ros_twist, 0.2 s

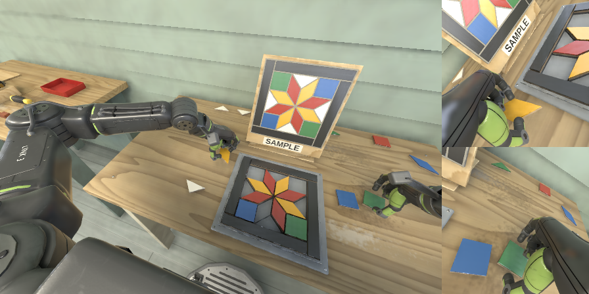R 444 -316 28, 3 12 -99, 98 -20 1, 38, tips 15 11 113, 15 83 114, 7 44 74, -10 40 66, -21 39 60. L 453 135 36, -7 -8 -99, -81 59 0, 19, tips 17 -23 107, 17 -69 108, 7 -45 63, -10 -42 56, -22 -42 51. Base. Camera 97 26 476, 64 23 -73, 33 -94 0

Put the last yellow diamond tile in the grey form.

right_twist: {linear: {x: 0.024, y: -0.031, z: -0.012}, angular: {x: 0.03, y: 0.02, z: -0.33}}
right_gripper: {position: 0.038}
right_thumb: {thumb_x: 0.000, thumb_y: 0.000, thumb_z: 0.000}
right_index: {index_x: 0.000, index_y: 0.000, index_z: 0.000}
right_middle: {middle_x: 0.000, middle_y: 0.000, middle_z: 0.000}
right_ring: {ring_x: 0.000, ring_y: 0.000, ring_z: 0.000}
right_little: {little_x: 0.000, little_y: 0.000, little_z: 0.000}
left_twist: {linear: {x: -0.178, y: -0.210, z: 0.000}, angular: {x: 0.02, y: 0.02, z: -1.25}}
left_gripper: {position: 0.004}
left_thumb: {thumb_x: 0.000, thumb_y: 0.000, thumb_z: 0.000}
left_index: {index_x: 0.000, index_y: 0.000, index_z: 0.000}
left_middle: {middle_x: 0.000, middle_y: 0.000, middle_z: 0.000}
left_ring: {ring_x: 0.000, ring_y: 0.000, ring_z: 0.000}
left_little: {little_x: 0.000, little_y: 0.000, little_z: 0.000}
cmd_vel: {linear: {x: 0.000, y: 0.000}, angular: {z: 0.00}}
